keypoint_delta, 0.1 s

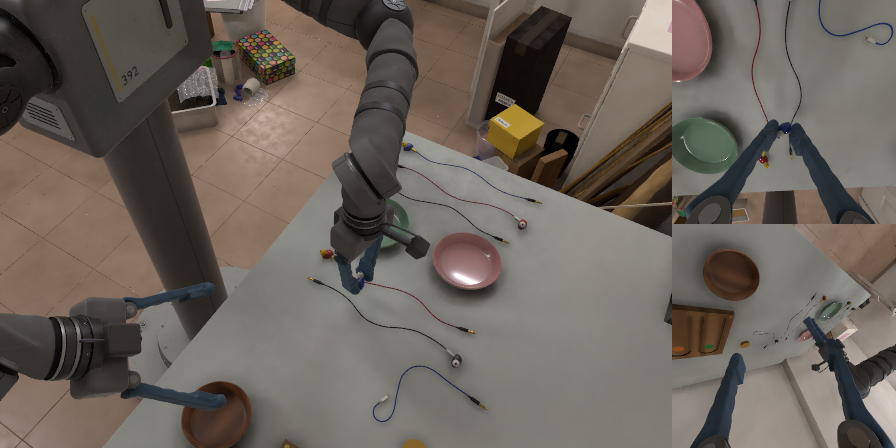R -163 641 305, 65 68 34, -17 -31 94, 124. L 35 796 500, -2 100 -2, -67 -3 -74, 19. Camera 1654, 0 79 61, 100 0 0

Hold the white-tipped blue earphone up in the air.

R561524532457504481528544412 L513472505496498504477501469
